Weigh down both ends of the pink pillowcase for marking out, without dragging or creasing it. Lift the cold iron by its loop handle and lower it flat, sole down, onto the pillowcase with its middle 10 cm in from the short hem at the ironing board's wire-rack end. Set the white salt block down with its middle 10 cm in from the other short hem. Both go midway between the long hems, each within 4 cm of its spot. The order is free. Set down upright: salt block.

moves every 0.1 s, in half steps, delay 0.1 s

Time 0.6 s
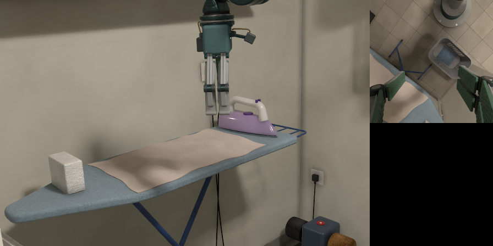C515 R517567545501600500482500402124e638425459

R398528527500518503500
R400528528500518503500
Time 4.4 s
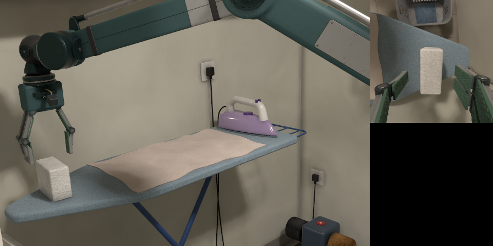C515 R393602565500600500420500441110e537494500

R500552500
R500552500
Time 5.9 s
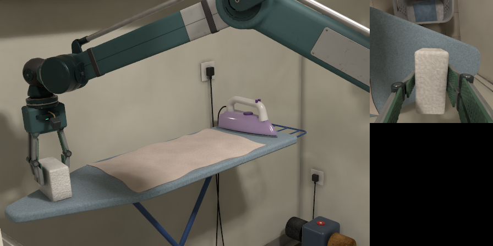C515 R393617565500600500420500441070e535500501

R500500500500500500460
R500500500500500500460
R500500500500500500460
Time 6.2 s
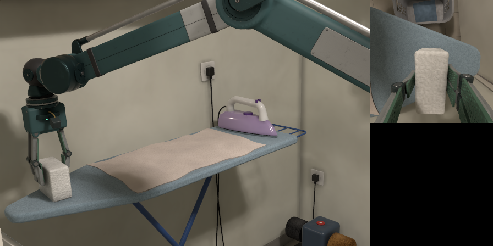C515 R393617565500600500420500441065e535500501

R500500500500500500490
R500500500500500500490
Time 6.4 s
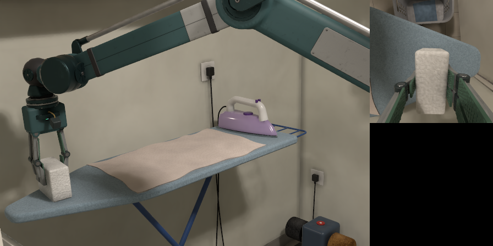C515 R393617565500600500419500441060e535500501

R500500500500500500490
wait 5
R500482500
R503464502
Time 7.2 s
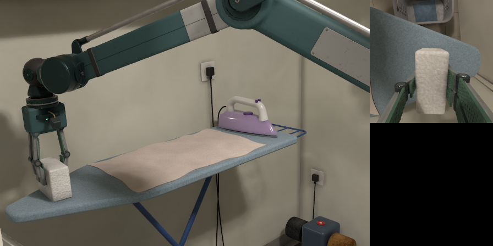C515 R393617565500600500419500441060e535500501

R517438511
R533422526
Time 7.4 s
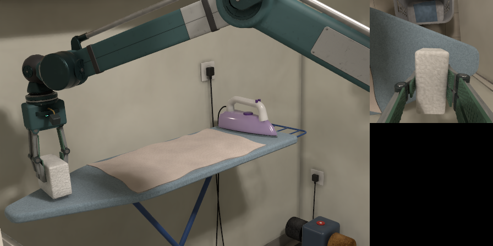C515 R394613566501600500419501441060e535499501

R558440545
R577470560
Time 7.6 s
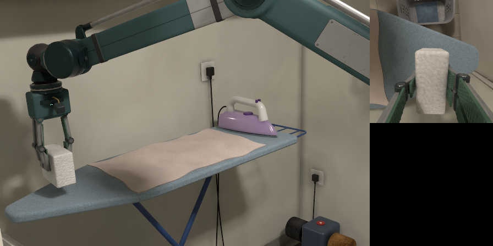C515 R398606569500600500420500440060e539494502

R586488569
R587488567
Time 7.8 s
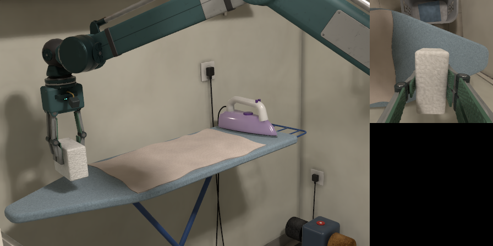C515 R407605576499600500420499440060e544488504

R586488569
R586488569
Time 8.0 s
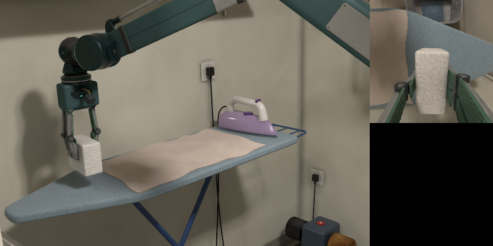C515 R417605584499600500420499441060e550483507

R586490569
R585490566
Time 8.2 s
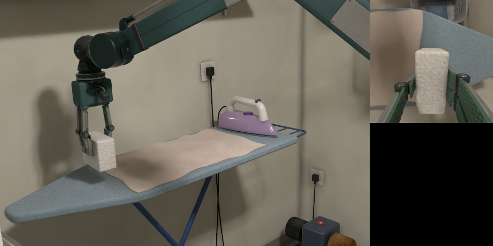C515 R426605592499600500420499441060e554479509

R585492566
R581496565
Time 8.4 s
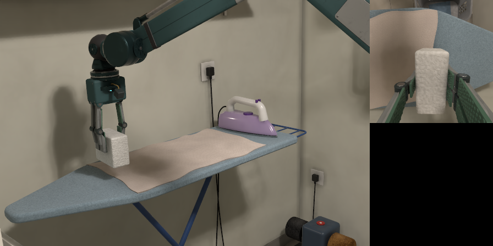C515 R436605599499600500420499441060e559476512

R565512553
R547528537
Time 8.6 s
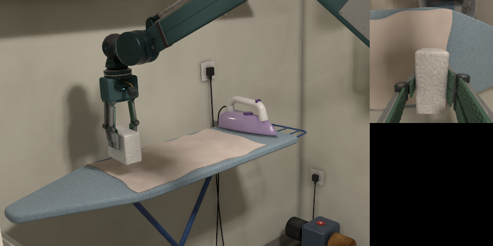C515 R445606606499600500420499441060e564474515

R524530518
R508522506
